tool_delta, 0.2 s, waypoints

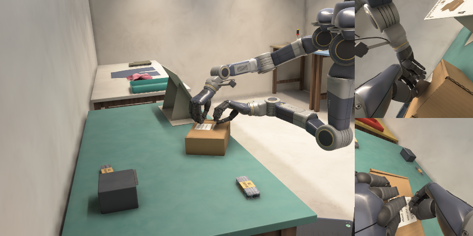R 71 434 1316, -13 99 -11, -75 -17 -64, 0, tips 15 41 124, 21 51 125, 4 49 125, -13 51 122, -28 53 109. L 141 432 1300, -78 59 -21, 63 74 -25, 2, tips 15 -39 124, 20 -55 125, 4 -56 124, -12 -50 121, -28 -54 109. Base. Camera 533, -2 30 95, 100 7 0

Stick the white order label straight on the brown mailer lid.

R500500504500500500501t501503499i500498499m500499499r500500500l500500500 L500498499500500500519t499512500i501491500m500492501r500491500l500489500 B500500500
